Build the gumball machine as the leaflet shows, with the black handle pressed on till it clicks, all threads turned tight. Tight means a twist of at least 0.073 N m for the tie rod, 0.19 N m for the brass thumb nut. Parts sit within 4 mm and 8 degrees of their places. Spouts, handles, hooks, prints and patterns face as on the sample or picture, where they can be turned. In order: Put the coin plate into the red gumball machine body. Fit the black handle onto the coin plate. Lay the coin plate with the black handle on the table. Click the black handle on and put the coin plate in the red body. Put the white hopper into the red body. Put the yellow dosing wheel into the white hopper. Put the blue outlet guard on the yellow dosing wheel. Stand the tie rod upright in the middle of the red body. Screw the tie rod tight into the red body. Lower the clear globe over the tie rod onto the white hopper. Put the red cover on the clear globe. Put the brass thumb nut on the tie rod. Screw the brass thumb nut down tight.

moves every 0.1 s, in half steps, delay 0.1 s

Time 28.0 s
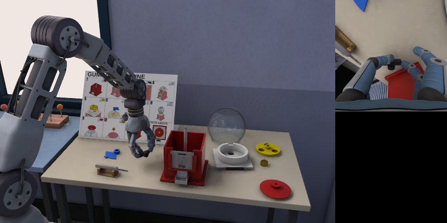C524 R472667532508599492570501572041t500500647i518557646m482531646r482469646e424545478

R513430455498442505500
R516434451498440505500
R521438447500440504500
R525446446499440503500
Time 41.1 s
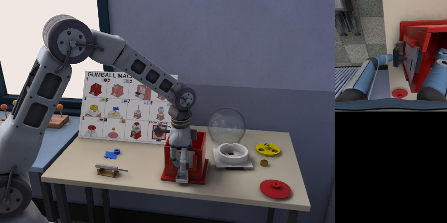C524 R509657491501600500520499598085t501498648i518599632m482599632r482446647e438543455

hold
Ri500495504m500495504
Ri500488508m500488508
Ri500488508m500488508
Ri500488508m500489507
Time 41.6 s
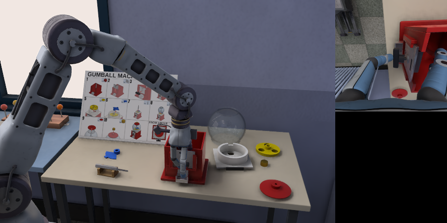C524 R509657491500600500520499598078t501498648i518592637m482592637r482446647e438543455

Ri500488507m500490505
Ri500490505m500492504
Ri500494503m500494503
Ri500496501m500494502
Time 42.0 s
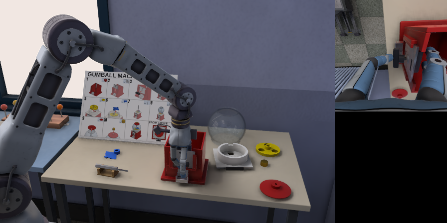C524 R509657491500600500520500598065t501498648i518579644m482581644r482446647e438543455

Ri500496501
Rm500496501
Ri500496501m500496501
Ri500496501m500495501
hold
Ri500491503m500490503
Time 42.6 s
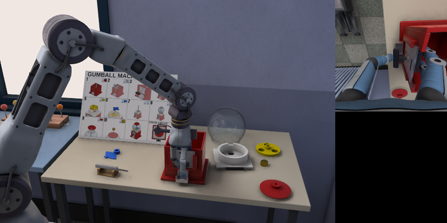C524 R509657491500600500520499598058t501498648i518572646m482571646r482446647e438543455

Ri500486504m500487504
Ri500486504m500486503
R500502500498500501500i500486503m500486503
Ri500486503m500486503
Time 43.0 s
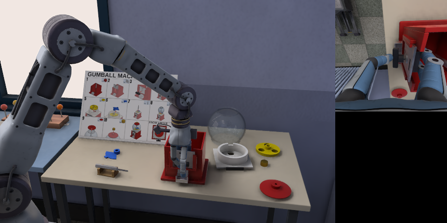C524 R509657491501600500520500598051t501497648i518564649m482564648r482446647e438543455

Ri500486503m500486503
hold
Rt500504499i500486502m500488502
Rm500489502
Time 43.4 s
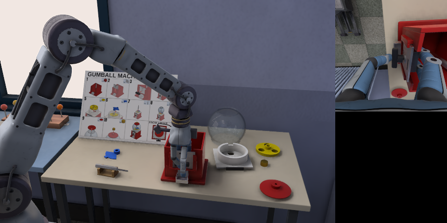C524 R509657491500600500520500598049t501496648i518561650m482562649r482446647e438543455

hold
hold
R499504498
R500502500
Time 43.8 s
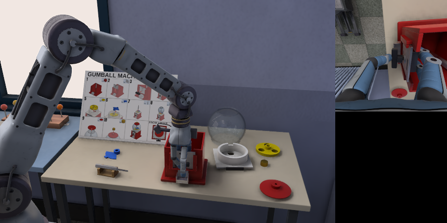C524 R509657491500600500521500598049t500495649i518560650m482562649r482446647e438543455

R501502502
R501502502
hold
R500502500
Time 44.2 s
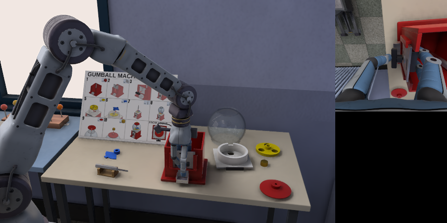C524 R510657492500600500520500598048t500495649i518559650m482561649r482446647e439543456

hold
hold
R500502500
R501502502
R501502502
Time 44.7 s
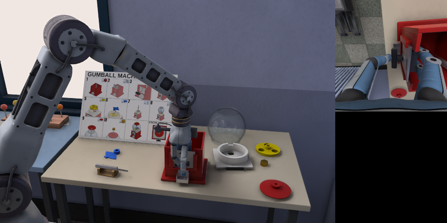C524 R510657492500600500520500598048t500495649i518559650m482561649r482446647e439543456

R501500504
hold
hold
hold
